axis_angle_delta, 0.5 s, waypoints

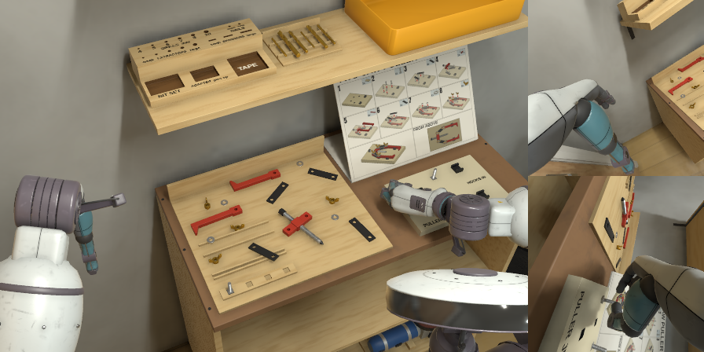R 681 -290 57, 73 -48 -49, 55 83 1, 11, tips 24 36 133, 26 81 135, 9 54 93. L 643 495 317, 0 0 -100, -100 0 0, 119, tips 22 14 152, 30 -130 154, 6 -130 154. Base. Camera -136 444 1195, 64 -26 -72, -40 -92 -2

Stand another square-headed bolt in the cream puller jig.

right position: 0.4 -0.3 1.8; rotation: 0.60 0.78 -0.15 32.2; gripper: 1.1; thumb: 0.0 0.0 0.0; index: 0.0 -0.1 0.0; middle: 0.0 0.0 0.0
left position: 0.0 0.0 0.0
base: 0.0 0.0 0.0
